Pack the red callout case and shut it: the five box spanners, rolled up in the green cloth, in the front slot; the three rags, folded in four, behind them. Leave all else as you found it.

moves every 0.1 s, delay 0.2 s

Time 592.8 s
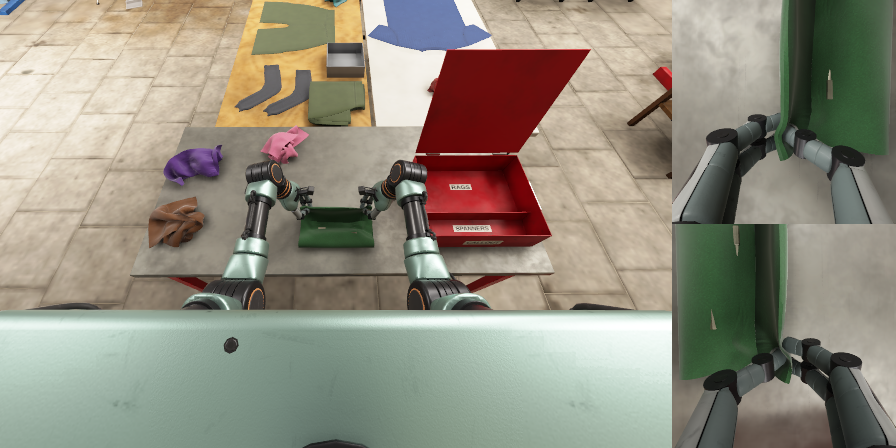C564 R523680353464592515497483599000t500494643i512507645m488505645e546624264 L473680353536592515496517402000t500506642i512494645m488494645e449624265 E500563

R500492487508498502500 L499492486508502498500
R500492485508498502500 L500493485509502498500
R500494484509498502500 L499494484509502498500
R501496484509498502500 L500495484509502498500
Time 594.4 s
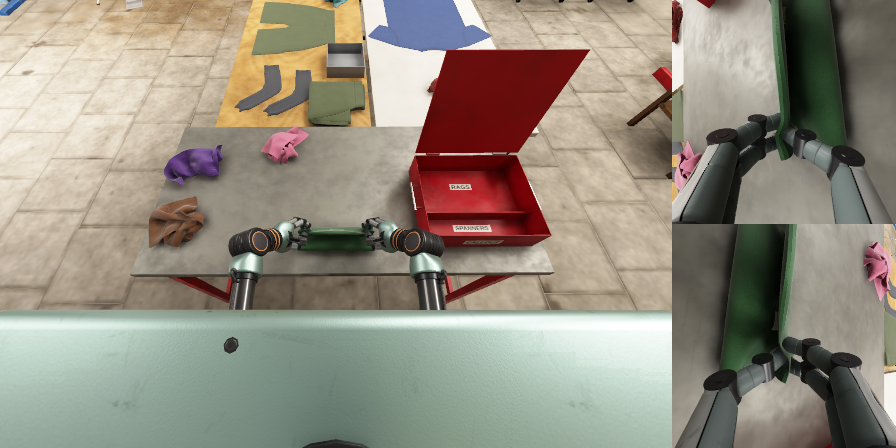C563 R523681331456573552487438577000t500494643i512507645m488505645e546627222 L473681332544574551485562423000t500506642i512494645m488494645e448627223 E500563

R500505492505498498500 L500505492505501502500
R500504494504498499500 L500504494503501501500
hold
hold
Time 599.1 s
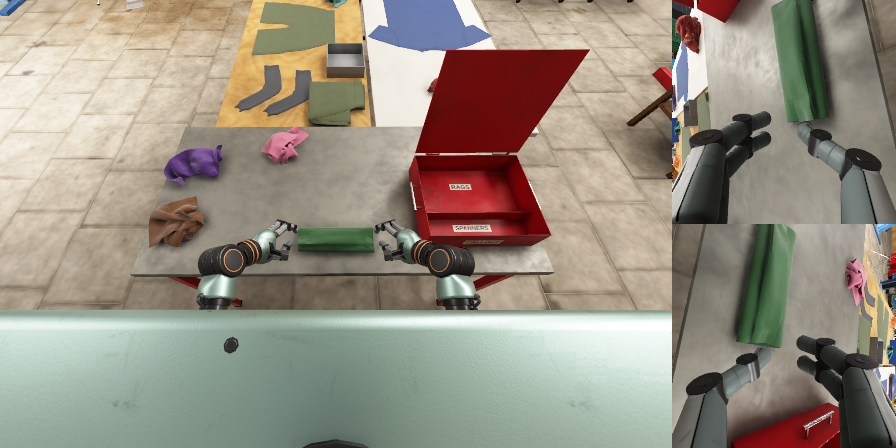C563 R532667322456570556482432571026t500478645i512521647m488521647e557625210 L464667322544570556482568429026t500522646i512479647m488479647e438625211 E500563

R497501498497498499500t500477500i500524500m500523500 L504502498497502500500t500523500i500477500m500477500
R496502498496498499500t500474500i500526500m500526500 L505502498496502500500t500526500i500474500m500474500
R496503498496498500500t500472500i500527500m500527500 L506502498496502500500t500526499i500473499m500473499
R497502498496498500500t500472500i500525500m500525500 L505502498496503500500t500527500i500477500m500475500
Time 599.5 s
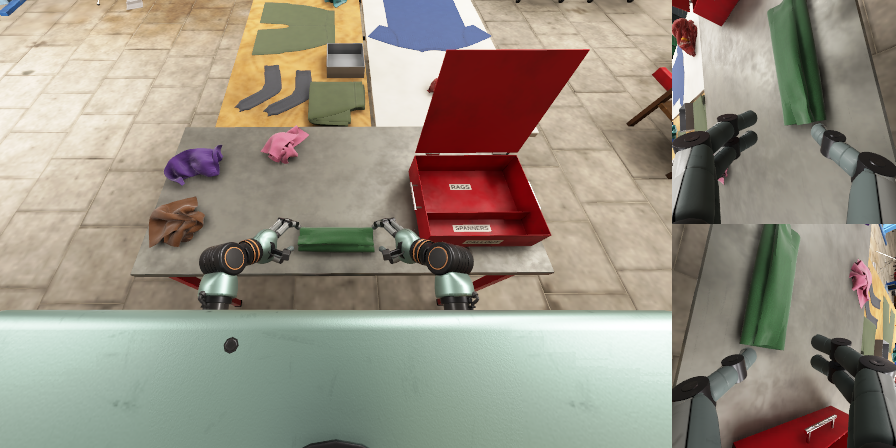C563 R530668321456573552480436574072t500455646i512544647m488544647e555625212 L466668322546572552480565427072t500545646i512456648m488457647e439625212 E500563

R497502498496497499500t500480500i500518500m500518500 L505502498496503500500t500521500i500483500m500482500
R496502497495497499500i500512499m500512499 L505503497495503500500i500489500m500489500
R495502497495498500500t500496499i500507499m500507499 L506503497495502499500t500505499i500492499m500493499
R496502498496498500500 L506502498496502499500
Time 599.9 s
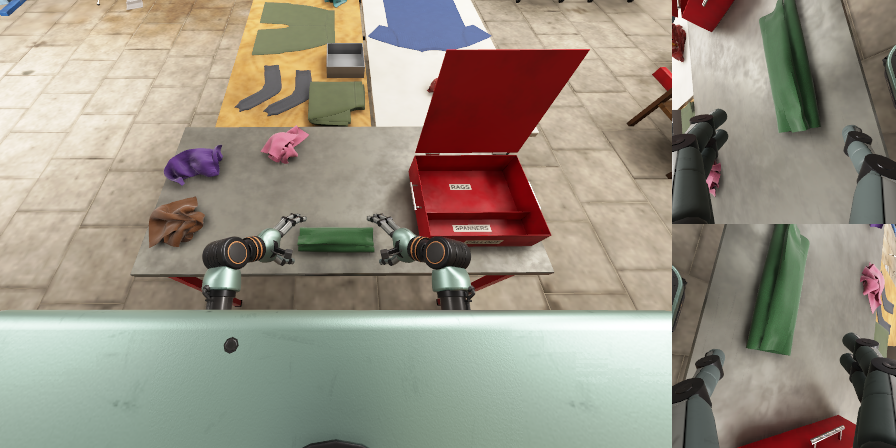C563 R529669320455577545477441577126t500426646i512571647m488570647e553626214 L468669321548576545476560424126t500574646i512431647m488430647e441626215 E500563

R496503498496498499500 L505502498496503500500
R496503497496497499500 L505502497496503500500m500499500
R496502497496497500500 L505502497496502500500i500499500
R496502497496498500500 L505503497496502500500
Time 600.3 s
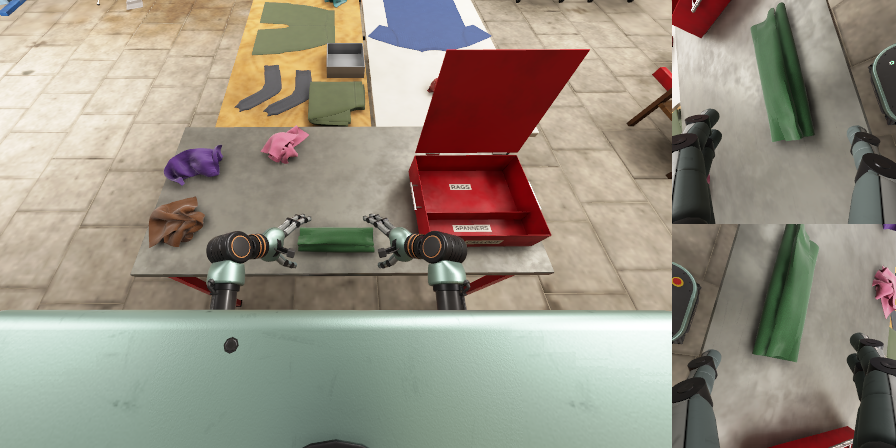C563 R527671320454580539474446580126t500425645i512574647m488574646e551627217 L471671320550578538474555421126t500575645i512427647m488426646e443627218 E500563

R496502498495498499500 L505503498496503500500
R496502498495497499500 L506502498496503500500
R496502498496497500500 L506502498496503500500
R496502497496498500500 L505503497495503500500
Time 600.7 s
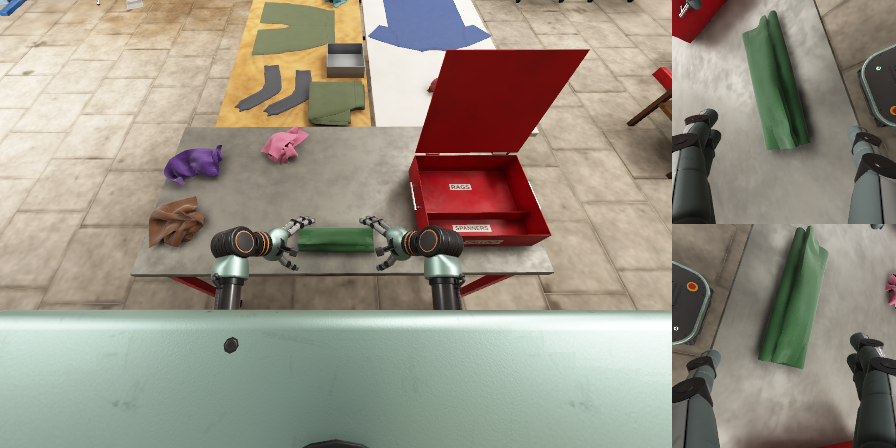C563 R525672319453582531470452582126t500425645i512574647m488574646e550628221 L473672319551580531471550419126t500575645i512426647m488426646e445627221 E500563

R496502497496498499500 L505502497496502500500
R496502497496498499500 L505502497496502500500
R496502497496497500500 L505503497496503500500
R496502497496497500500 L505502498496503499500
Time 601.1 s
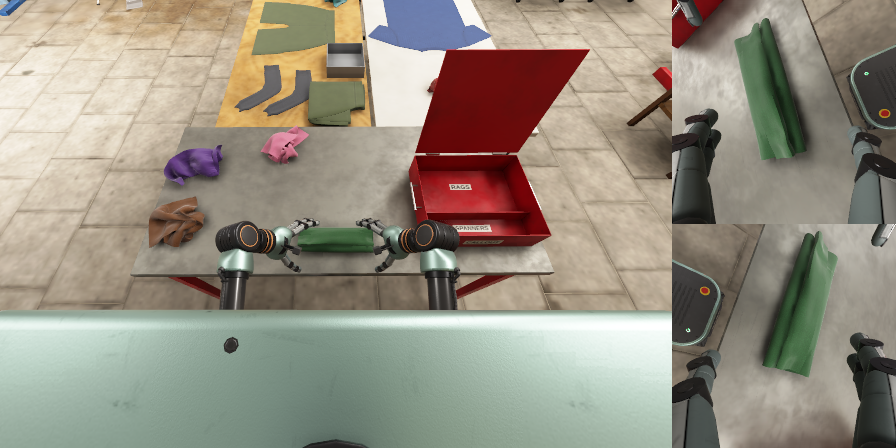C563 R523673318453585525467457584126t500425645i512574647m488574646e547628224 L475674318552582524468545417126t500575645i512426647m488426646e447628224 E500563

R496502498495498499500 L506502498496502499500
R496503498495498499500 L506503497496502500500
R496502498496498499500 L505502497496502500500
R497501497497498500500 L504501498496502500500
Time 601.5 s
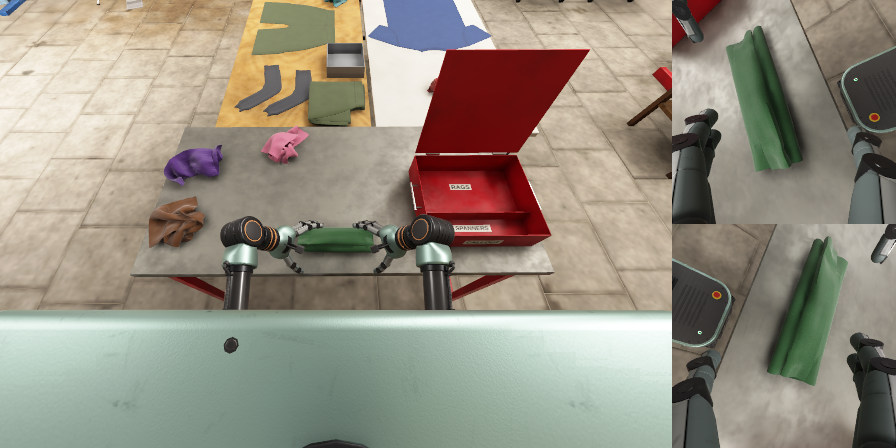C563 R521675317453586517464463586126t500425645i512574647m488574646e546628227 L478675317553583517465540415126t500575645i512426647m488426646e449628227 E500563

R498501497498498500500 L503501498
R499501498 L502501498499501500500
R499502499499500500500 L501503498
R499504499 L500504499
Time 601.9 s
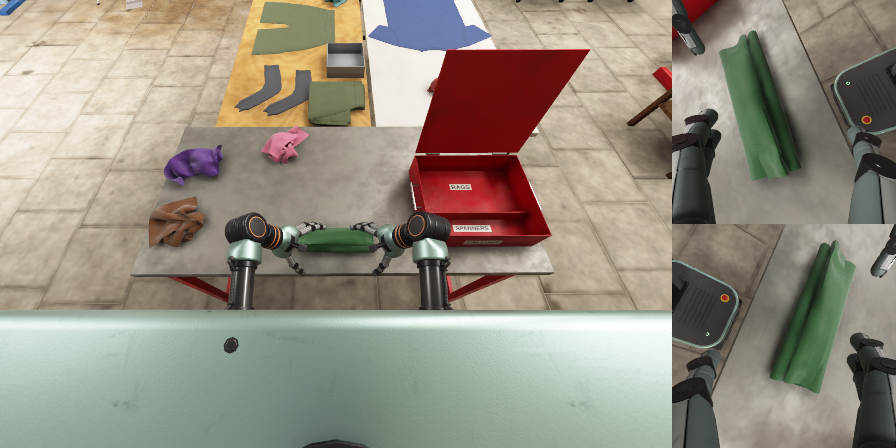C563 R520675316452587513462466586126t500425645i512574647m488574646e545628229 L479676316554584513463537415126t500575645i512426647m488426646e450628229 E500563

R500507499 L500507499
R500510499 L500509499
R500511499 L500510499
R500510499 L500511499
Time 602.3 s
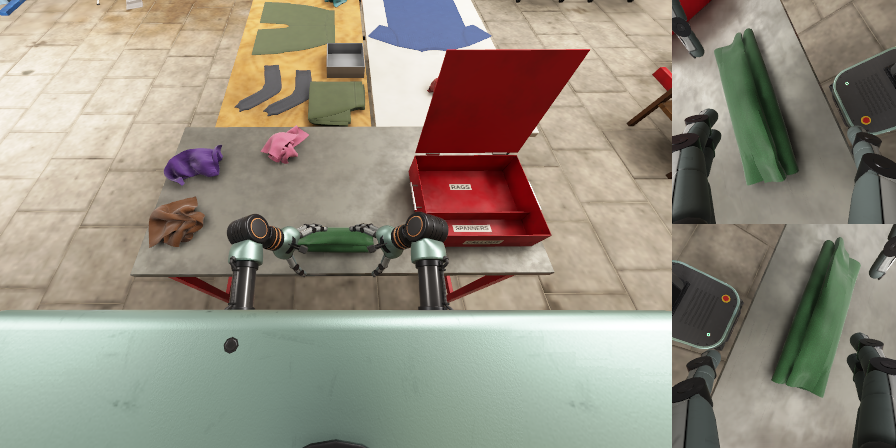C563 R520679316452587512462467586126t500425645i512574647m488574646e545628229 L479679316554583512463536415126t500575645i512426647m488426646e449628230 E500563

R500510499 L500510500
R500510499 L499510499
R500509499 L499509499500500500500
R500508499 L500508499
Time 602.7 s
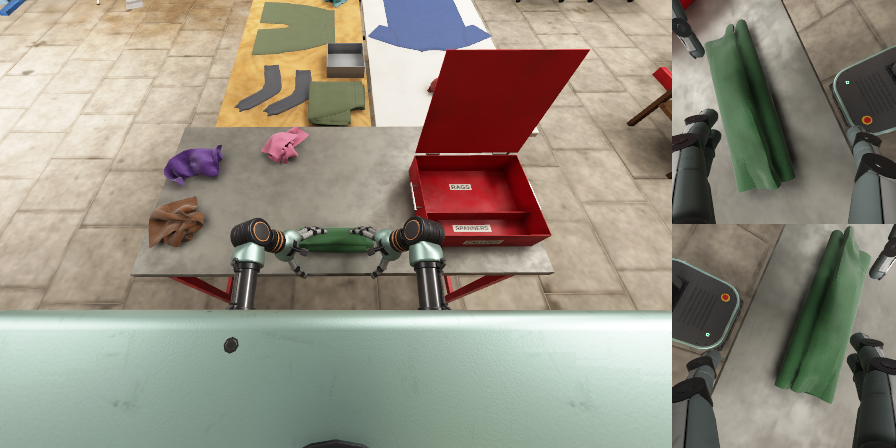C563 R520684316452587512462467586126t500425645i512574647m488574646e546628229 L479684316554584512463536415126t500575645i512426647m488426646e448628230 E500563

R500506499 L501506500
R500503500 L500504499
L500501499
R500500499
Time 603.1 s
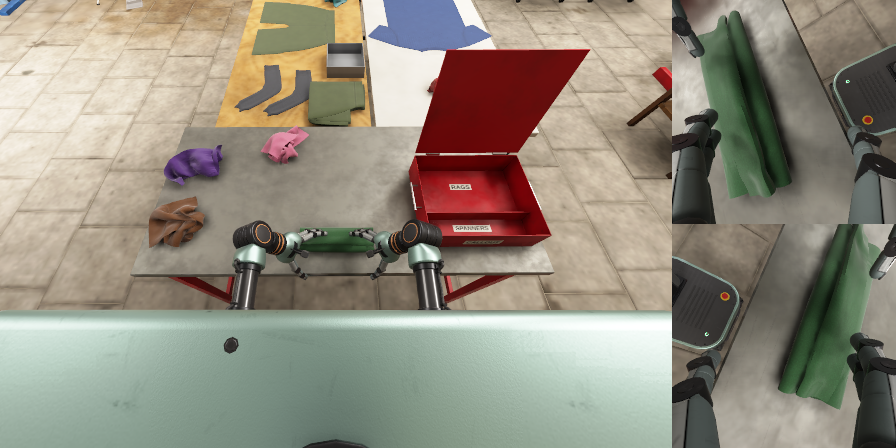C563 R520687316452587512462467586126t500425645i512574647m488574646e546629230 L479687317554584512463536414126t500576645i512426647m488426646e448629231 E500563

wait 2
Lt500499501
hold
R500501498 L500501498
R500503496500499500500 L501503496
R500503496
L500500498
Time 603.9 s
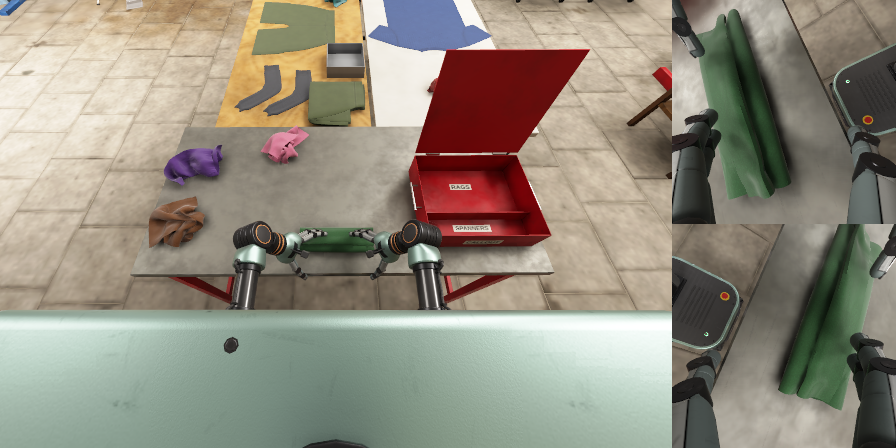C563 R520687316452587512462467586126t500425645i512574647m488574646e547629229 L479688316554584512463536415126t500575646i512426647m488426646e448629230 E500563

hold
Lt500500499
hold
hold
R500500499 L500501499
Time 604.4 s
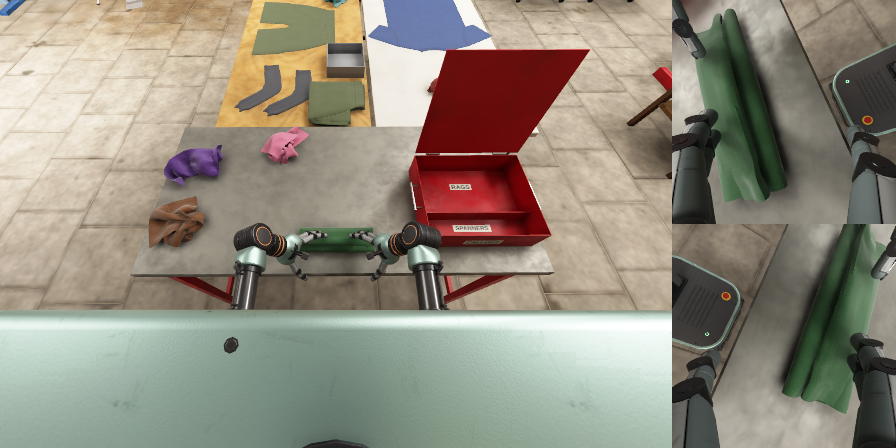C563 R520688315452587512461467586126t500425645i512574647m488574646e547629229 L479688316554584512463536415126t500574645i512426647m488426646e448629230 E500563

R500502499 L500502499
hold
hold
hold
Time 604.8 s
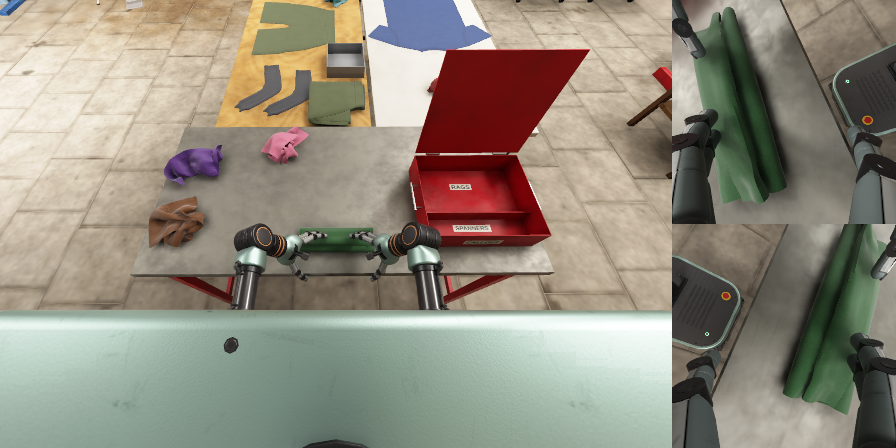C563 R520689315452587512461467586126t500425645i512574647m488574646e547629229 L479689316554584512463536415126t500575645i512426647m488426646e448629230 E500563

hold
hold
R500501499 L500501499
R500502499 L500502499
L500501499
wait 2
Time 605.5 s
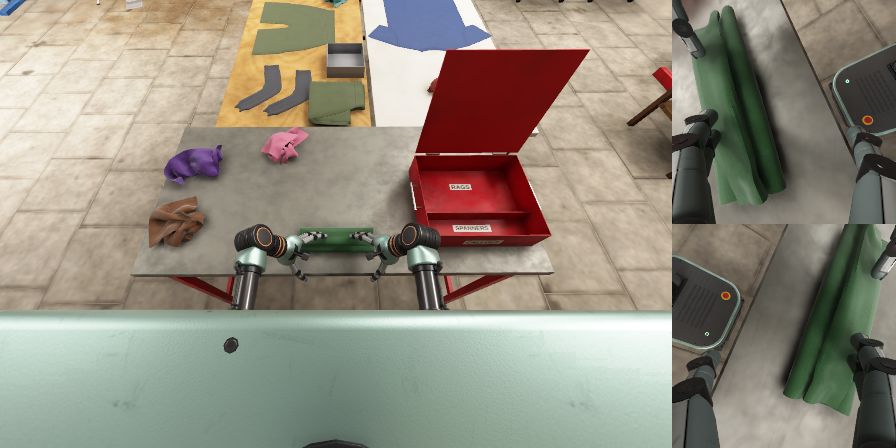C563 R520689315452587512461467586126t500425645i512574647m488574646e547629229 L479690316554583512463536415126t500575645i512426647m488426646e448629230 E500563

hold
R500501499 L500501499
R500502499 L500502499
hold
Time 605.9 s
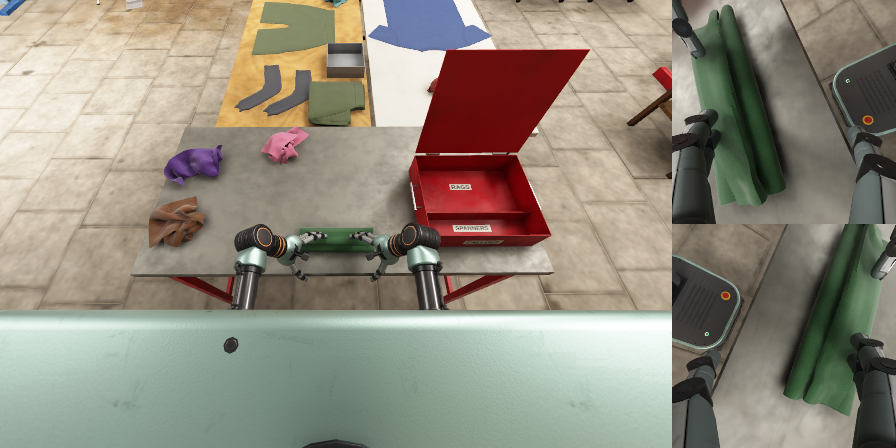C563 R520690315452587512461467586126t500425645i512574647m488575646e547629229 L479690316554583512463536415126t500575645i512426647m488426646e448629230 E500563

hold
Rm500498501
Lm500502501
Rm500497501
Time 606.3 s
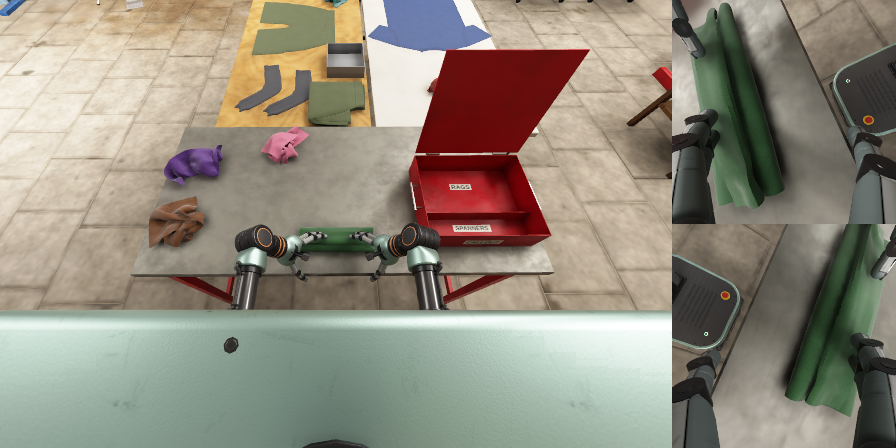C563 R520690315452587512461467586126t500425645i512574647m488576646e547629229 L479691316554583512463536415126t500575645i512426647m488425646e448629230 E500563

hold
R500500498 L500500498
R500500496m500497501 L500500496m500503501
R500500494 L500499494
R499500493m500496502 L500499493
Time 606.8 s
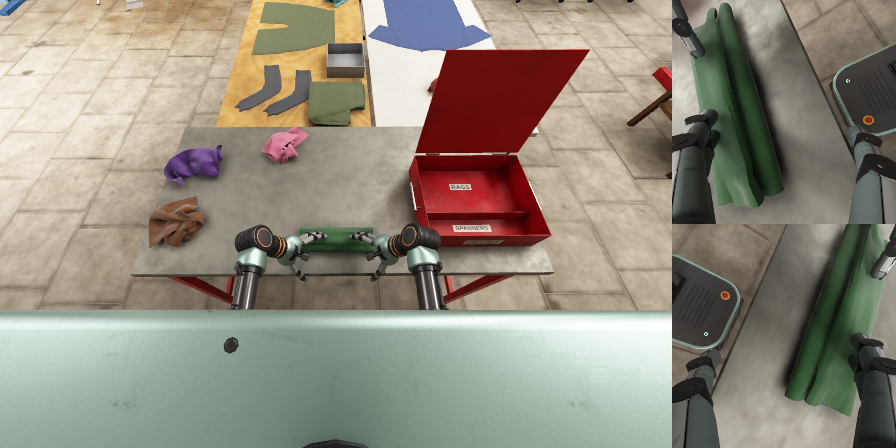C563 R520690315452587512461467586126t500425645i512574647m488575646e547629229 L479691315554583512463537415126t500575645i512426647m488425646e448629229 E500563

R499500493 L500500492
R500500493m500496502 L500500492m500503501
R500499493m500496502 L500499493m500503501
R500499493m500497501 L501499494
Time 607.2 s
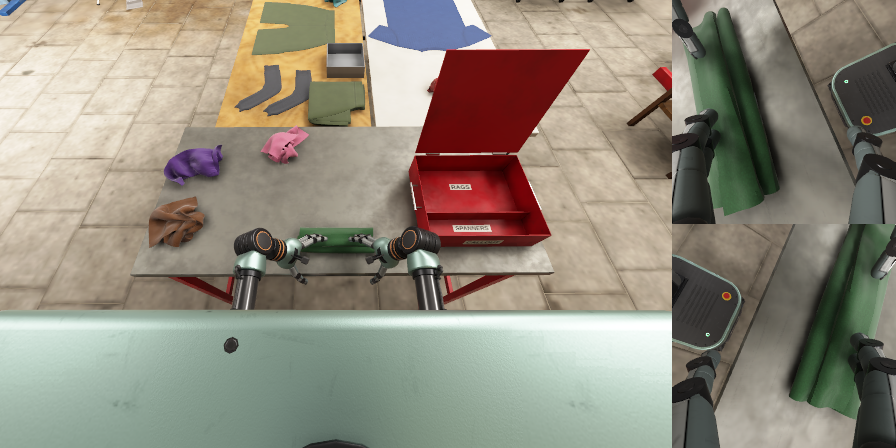C563 R520690312452587512461467586126t500425645i512574647m488574647e547628226 L479691313554583512463536415126t500575645i512426647m488426646e448628227 E500563

R500499494m500500499 L501499494m500499500
R500499494m500502499 L500499494
R500499496
R500499497 L500500497
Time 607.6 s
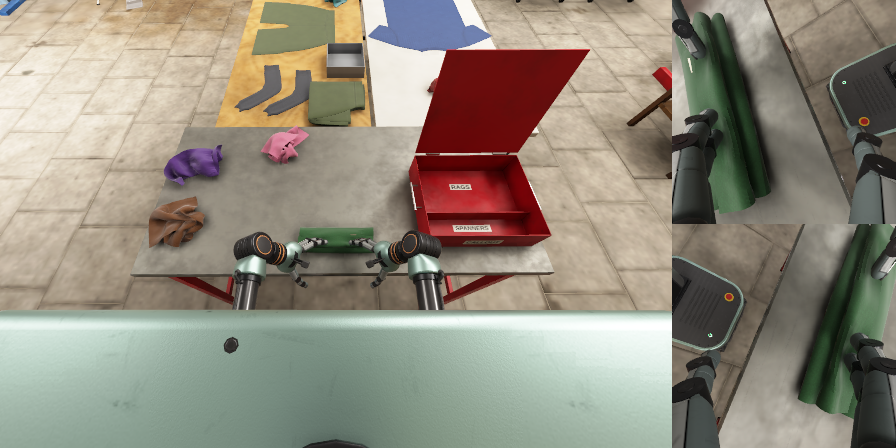C563 R520690310452587512461467586126t500425645i512574647m488572647e546628224 L479691310554584512463536415126t500575645i512426647m488427647e448628225 E500563

hold
hold
hold
hold
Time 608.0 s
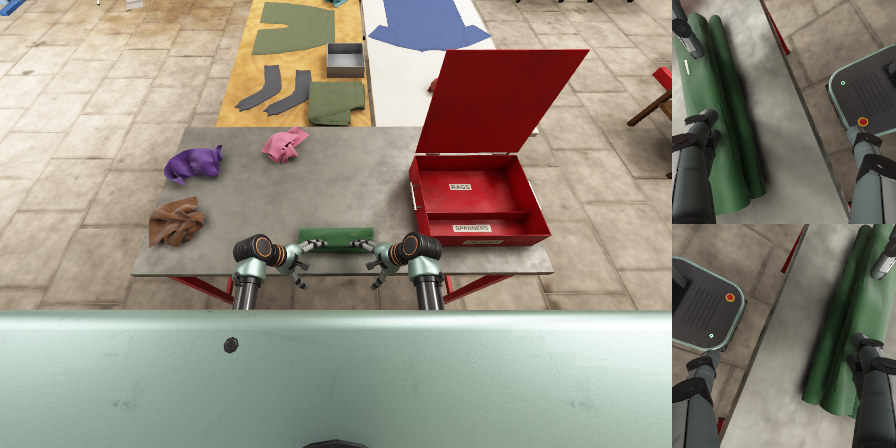C563 R520690309452587512461467586126t500425645i512574647m488574647e546628223 L479691309554584512463536415126t500575645i512426647m488426647e448628224 E500563

R499500498 L500499498
R499500496 L500500496
R500501494 L500501494
R500501493 L500501493
R500501493 L500500493
R500501493 L500500493
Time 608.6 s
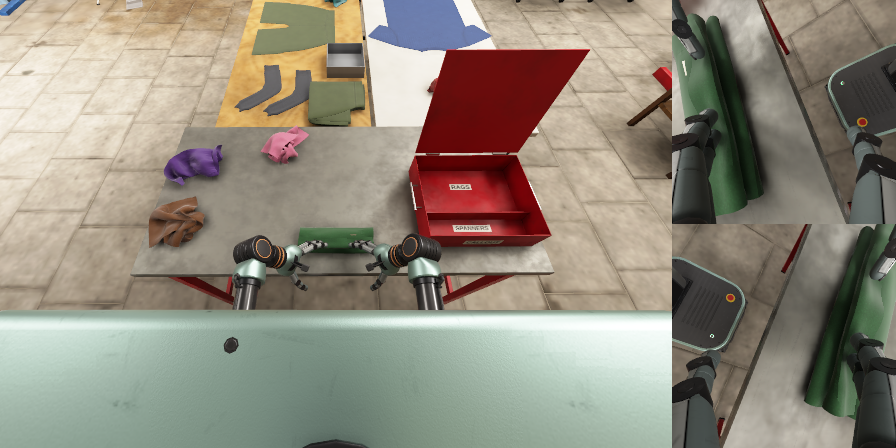C563 R520691308452587512461467586126t500425645i512574647m488574647e546627222 L479691308554584512463536415126t500575645i512426647m488426647e449627222 E500563

R500501493 L500501493
R500500493 L500501493
R500500493 L500501494
R500500494 L500500495
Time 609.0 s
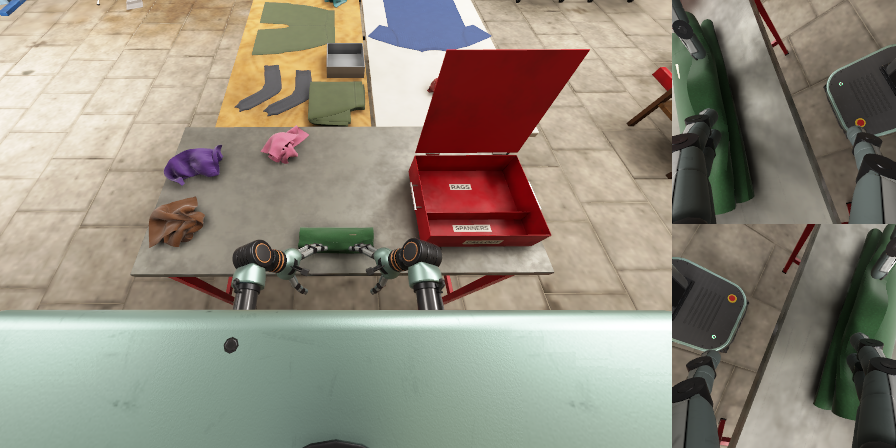C563 R520691305452587512461467586126t500425645i512574647m488574647e546627219 L479692305554584512463536415126t500575645i512426647m488426647e449627220 E500563

R500500496 L500500495
R500500497
L500500498
hold
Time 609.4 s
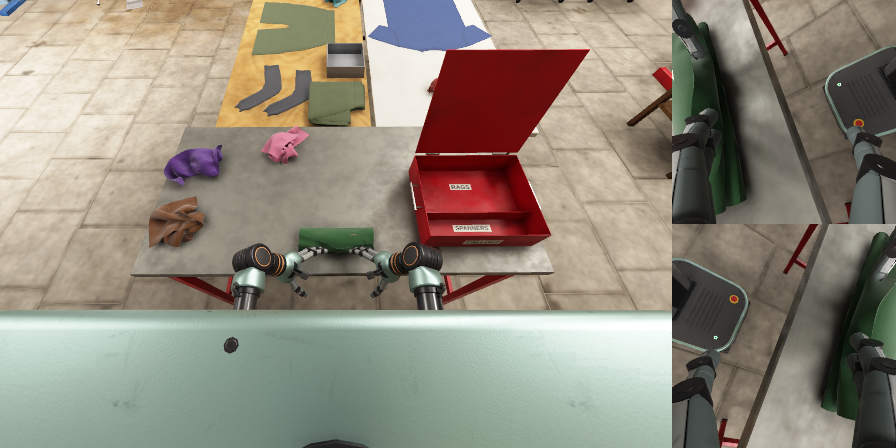C563 R520692303452587512461467586126t500425645i512574647m488574647e546626218 L479692303554584512463536415126t500575645i512426647m488426647e449626219 E500563

hold
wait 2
R500500498 L500500497
R500501495 L499501495
R500502492 L500502493
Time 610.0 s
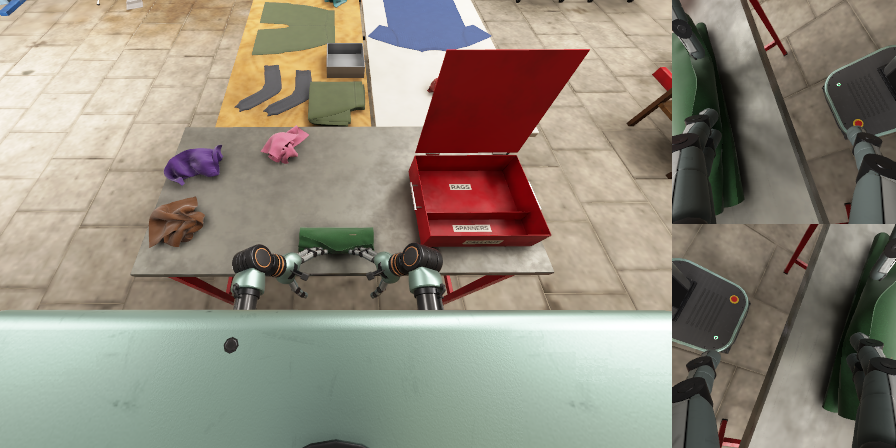C563 R520692303452587512461467586126t500425645i512574647m488574647e546626218 L479692303554584512463536415126t500575645i512426647m488426647e449626218 E500563

R500503491 L500502492
R500503491 L500503490
R500503490 L500504490
R500503490 L500503490
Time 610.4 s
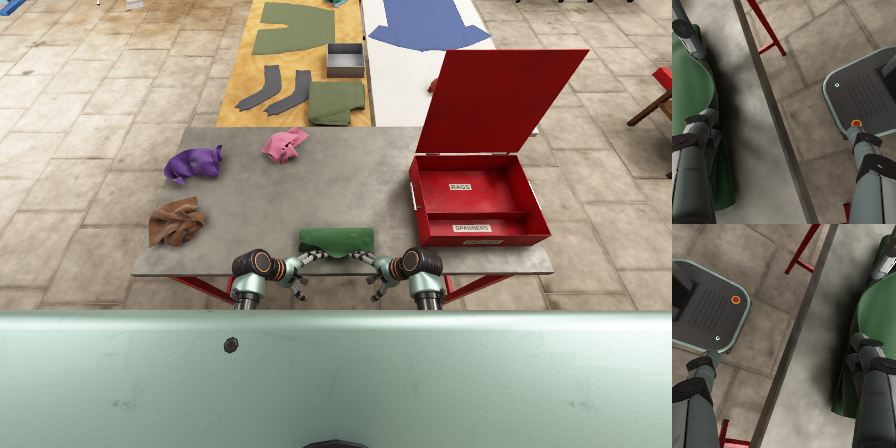C563 R520693299452587512461467586126t500425645i512574647m488574647e546626215 L479694300554583512463536415126t500575645i512426647m488426647e449626215 E500563

R500503490 L500502490
R500502490 L500502490
R500501490 L500501490
R500499490 L500499490
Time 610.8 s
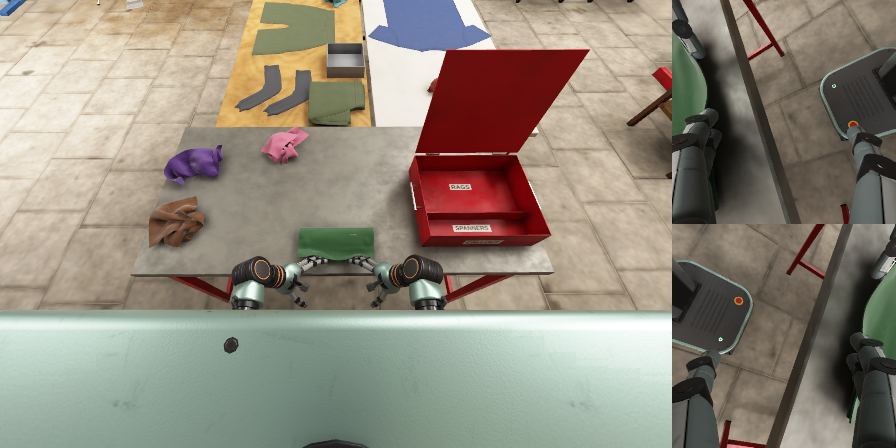C563 R520695295452587512461467586126t500425645i512574647m488574647e545624211 L479695296554584512463536415126t500575645i512426647m488426647e449624212 E500563

R500498490 L500498490
R500498490 L500498490
R500498490 L500498490
R500497491 L500497491
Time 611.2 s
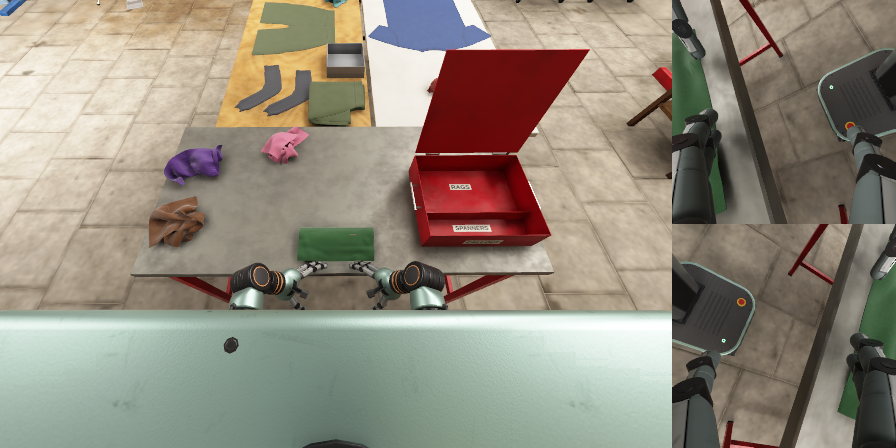C563 R520694291452587512461467586126t500425645i512574647m488574647e545623208 L479695291554584512463536415126t500575645i512426647m488426647e450623208 E500563

R500497492 L500497492
R500497494 L500497494
R500497497 L500498496
R500499498 L500499498
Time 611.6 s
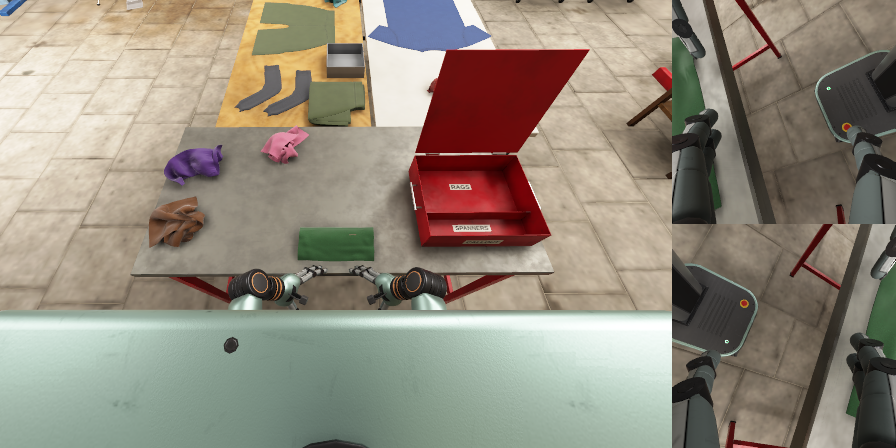C563 R520693288452587512461467586126t500425645i512574647m488574647e544621205 L479694288554584512463536415126t500575645i512426647m488426647e450621205 E500563

hold
L500499500
hold
B499500500
B492500500
B478500500
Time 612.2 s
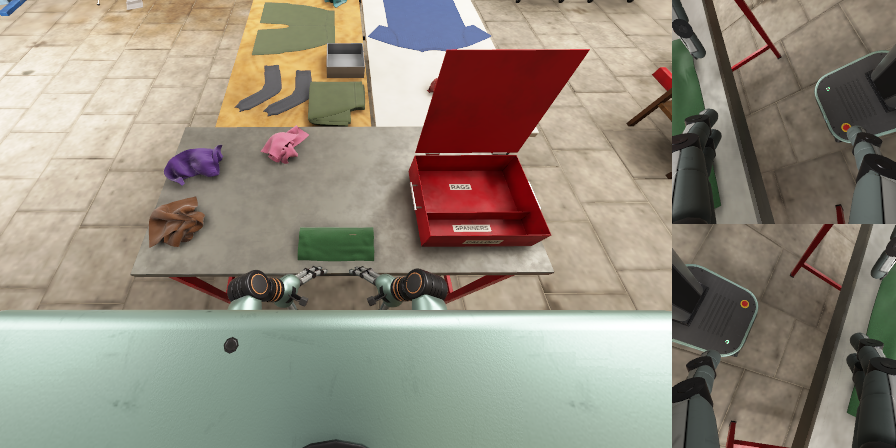C563 R520693287452587512461467586126t500425645i512574647m488574647e544621204 L479693288554584512463536415126t500575645i512426647m488426647e450621205 E500563

B462500500
B450500500
B444500500
B446500500
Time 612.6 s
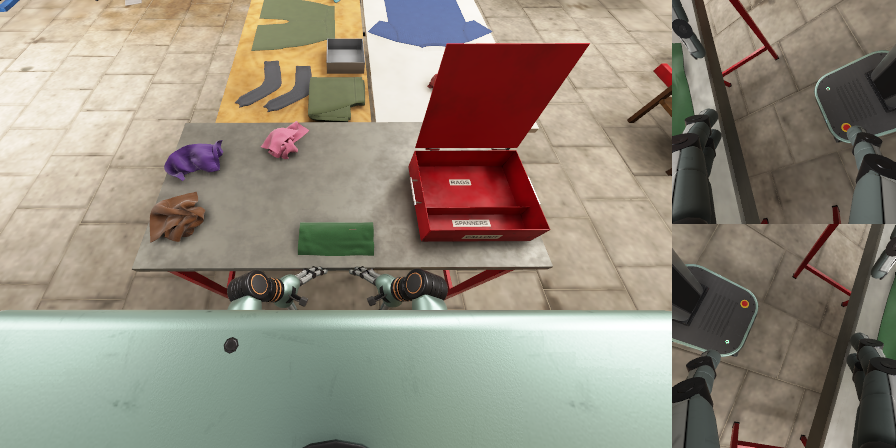C564 R520693285452587511461467586126t500425645i512574647m488574647e544621197 L479694286554584512463536414126t500575645i512426647m488426647e450621198 E500563

B452500500
B462500500
B478500500
hold
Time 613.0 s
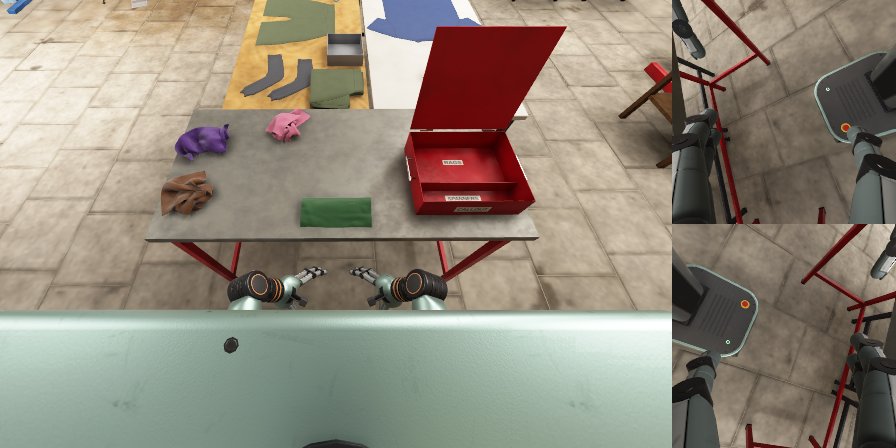C563 R520693289452587513461466586126t500425645i512574647m488574647e544621205 L479693289554583513463537415126t500575645i512426647m488426647e450621206 E500563

hold
hold
hold
hold
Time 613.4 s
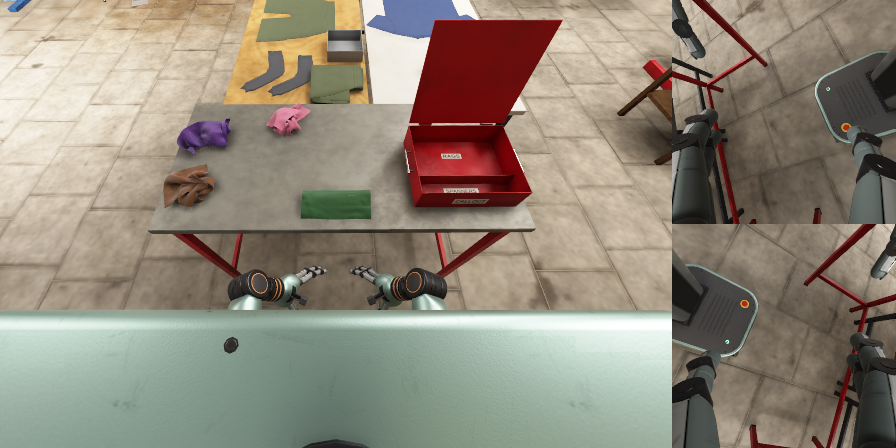C563 R520693288452587512461467586126t500425645i512574647m488574647e544621205 L479693288554584512463536415126t500575645i512426647m488426647e450621205 E500563

hold
hold
hold
hold
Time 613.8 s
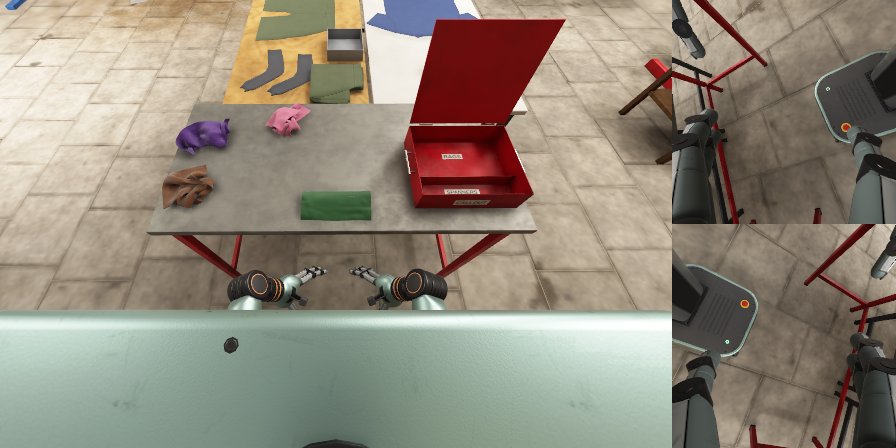C563 R520693288452587512461467586126t500425645i512574647m488574647e544621204 L479693288554584512463536415126t500575645i512426647m488426647e450621205 E500563

hold
hold
hold
hold
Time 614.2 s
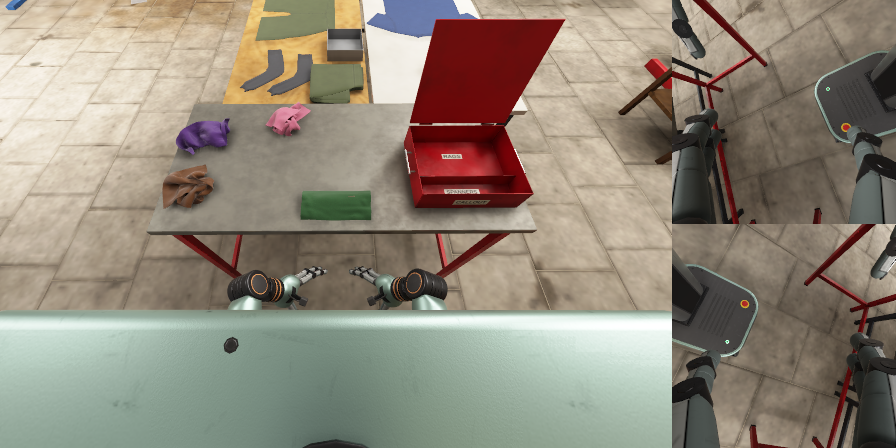C563 R520693287452587512461467586126t500425645i512574647m488574647e544621204 L479693288554584512463536415126t500575645i512426647m488426647e450621205 E500563

hold
R500499500t500501500i500499500m500499500 L500499500t500499501i500501500m500501500
R501494502t500510500i500490500m500491500 L498494501t500490500i500509500m500509500
R502488503t500513500i500488500m500488500 L497488503t500487500i500512500m500512500
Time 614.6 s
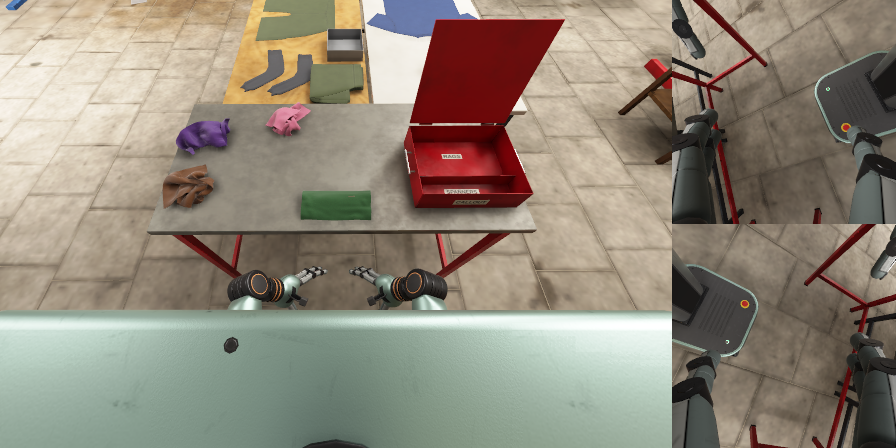C563 R520693288452587512461467586126t500425645i512574647m488574647e544621204 L479693288554584512463536415126t500575645i512426647m488426647e450621205 E500563

R504481506t500511500i500489500m500489500 L495481505i500511499m500510499
R505476508t500508500i500489500m500490500 L493476508t500492499i500510499m500510499
R505475510t500506500i500489500m500489500 L493475510t500494500i500511500m500511500
R504478512t500505500i500489500m500490500 L494478511t500494500i500512500m500512500
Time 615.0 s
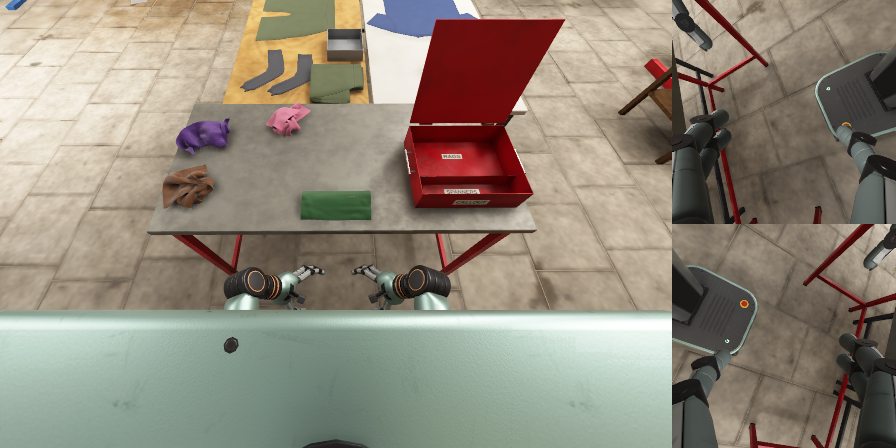C563 R521687290452587512461467586105t500438646i512561647m488561647e545622205 L477687290554584512463536415106t500562645i512439647m488439647e449622205 E500563

R504483513t500506500i500489500m500490500 L495483512t500494500i500513500m500512500
R504489513499501499500t500507500i500489500m500489500 L497488513499499501500t500493500i500512500m500512500
R503493515498504498500t500508500i500489500m500489500 L499493514498496502500t500492500i500512500m500512500
R502495516498506498500t500508500i500490500m500490500 L499495516497495503500t500492500i500505500m500505500
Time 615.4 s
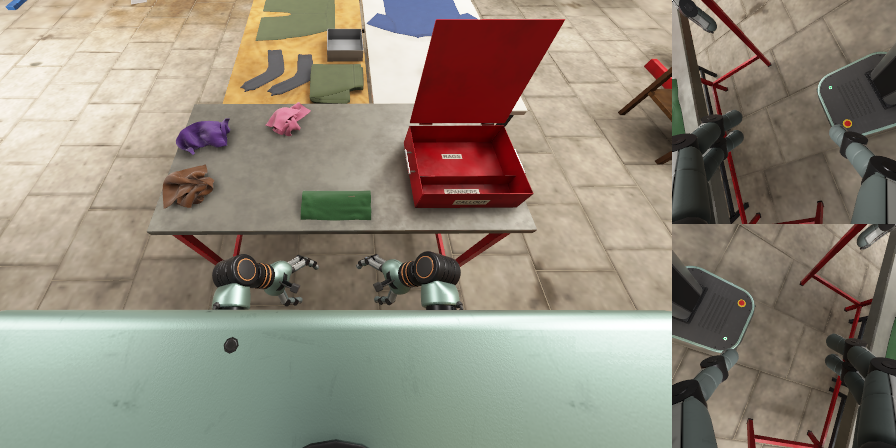C563 R523679294453587512461467586085t500445646i512547647m488548647e546624209 L475679294553584512463536414083t500554645i512454646m488453647e447624209 E500563

R502496518497506498500t500508500i500495500m500495500 L499496518497494503500t500491500i500505500m500505500
R502496520497506497500t500509500i500497500m500496500 L499496521497494503500t500491500
R502497522497506497500t500509500 L499496522497494502500t500496500i500501500m500501500
R502497523497506498500t500501499i500496499m500495499 L499496523497494501500t500495499i500507499m500507499
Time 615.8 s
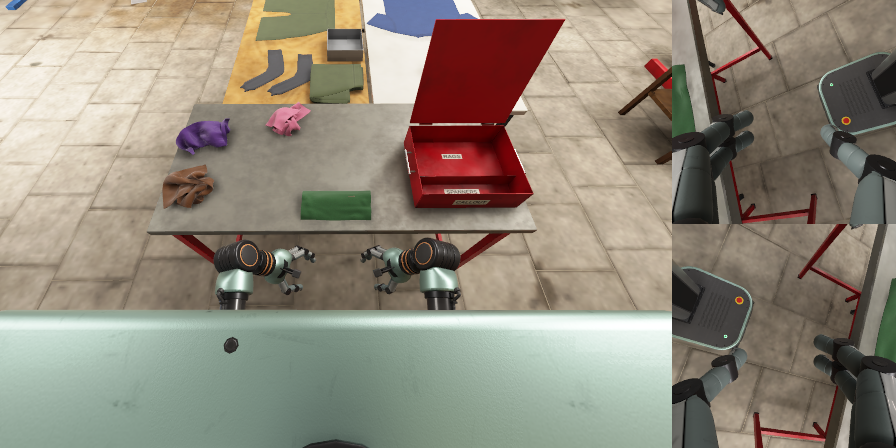C563 R524677302456589512467472590065t500455646i512537647m488538647e544626217 L474677302549586513469531410065t500544645i512462647m488462647e450626217 E500563

R502496524497506499500t500508498i500490498m500490498 L498497524497494501500t500497500i500501500m500501500
R502496525497506499500t500503500i500498500m500498500 L498497525496494501500t500493500i500505500m500505500
R502497525497506498500t500502500i500503500m500503500 L499497525496494501500t500498500i500498500m500498500
R501498526498506497500t500499501i500505501 L499497526497495502500i500498500m500498500
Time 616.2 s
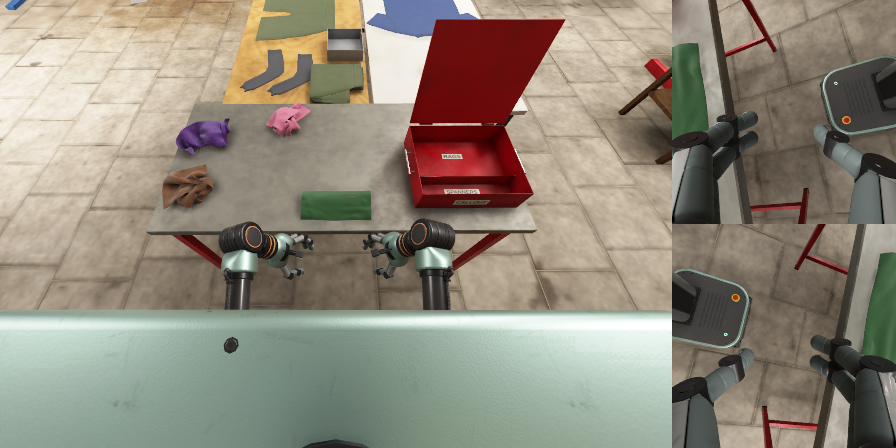C563 R525675313460591512475477594051t500463645i512531646m488531646e545628228 L474676313546588512476526406055t500538645i512466646m488466646e450628228 E500563

R501497526498506497500 L498497527497495503500
R501497526497506498500 L498497526497494503500
R500498526497506498500 L499497526497494503500
R501498527497506498500 L499497527497494503500
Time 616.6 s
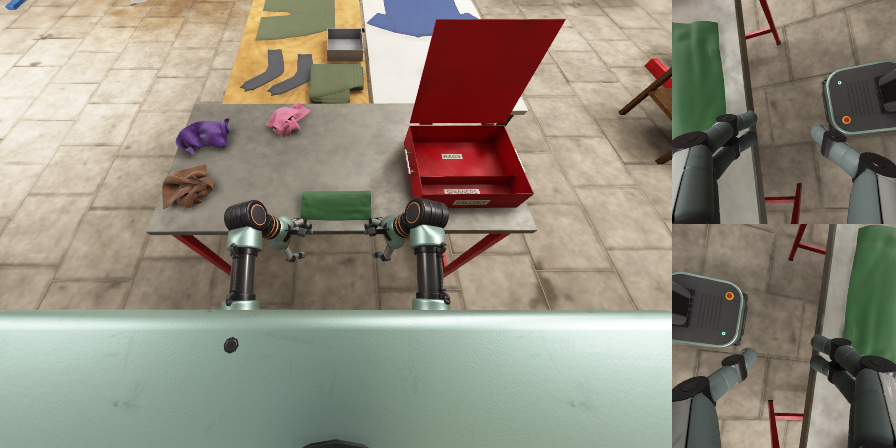C564 R526675324464593511483482597055t500463646i512536647m488535646e544629240 L473675324542590511483519403055t500537645i512465646m488464646e450629240 E500563

R500498526497506498500 L499497527497494503500
R500498525497506498500 L499498525496495503500
R500498524498506498500 L499498523496495502500
R500498523498506498500 L499498523497494502500
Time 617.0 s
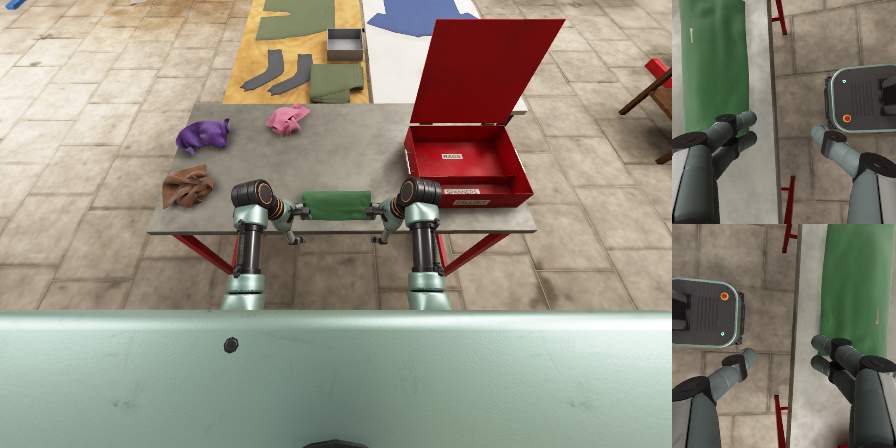C564 R526674336468594509492488599055t500463646i512536647m488536646e544627253 L473674336537592510491514401055t500537645i512465646m488464646e451627253 E500563

R499498521497506499500 L499498522497494502500
R499499520497506499500 L499499520497495503500
R498503518498503498500 L500503518498497503500
R497507516500501497500 L501508517500498504500
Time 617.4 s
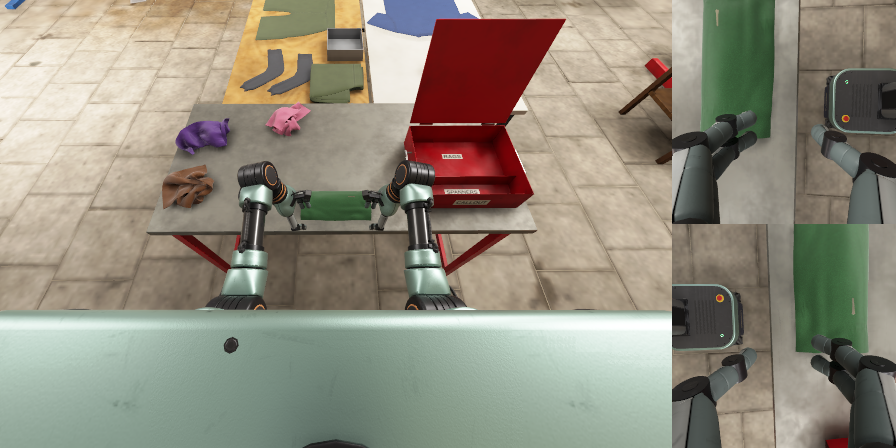C564 R526674346471595507501492600055t500463646i512536647m488536646e545624263 L472674346533594507499508400055t500537645i512465646m488464646e450624264 E500563

R496511514501501497500 L501512514500499504500
R496514511500500497500 L502513511500500503500
R497511508 L502510508501500502500
R498507505501500499500 L501507506501500502500
